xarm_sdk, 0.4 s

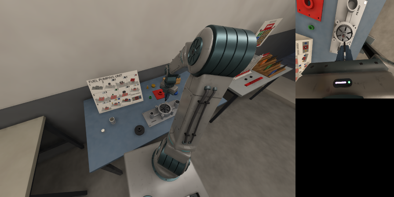R 425 -149 219, 0 0 -100, -86 -51 0, 5. Base. Camera -3 127 759, 63 -19 -75, -29 -96 0
arm.set_servo_cartesian([424.9, -149.2, 219.5, 179.8, -0.1, -59.4])
arm.set_gripper_position(39)
base.move(0.0, 0.0, 0.0)

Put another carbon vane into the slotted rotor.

arm.set_servo_cartesian([427.5, -127.4, 134.8, 180.0, 0.1, -76.2])
arm.set_gripper_position(0)
